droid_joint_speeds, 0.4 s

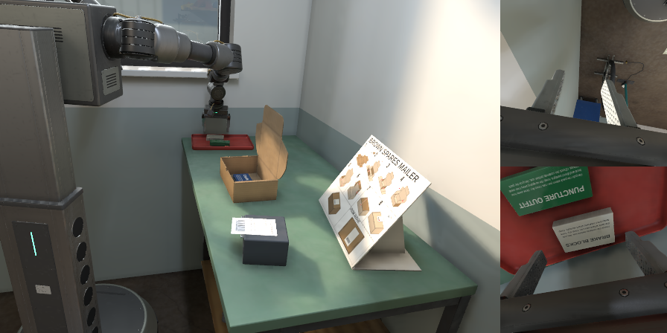R joints 78 43 -102 68 -53 -6 111, 643 -417 913, 28 2 -96, -7 100 0, 104. L joints 121 -13 -113 117 -72 29 -50, 364 69 1123, 1 42 -91, -98 -16 -8, 50. Torso joints 855. Base. Camera -993 -642 1407, 92 3 -38, 5 -100 6

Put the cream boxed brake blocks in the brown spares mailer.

[-0.15, -0.12, -0.01, -0.25, 0.15, 0.06, -0.14, 0.09, 0.00, 0.00, 0.00, 0.00, 0.00, 0.00, 0.00, 0.55, 0.000, 0.000, 0.000, 0.000]
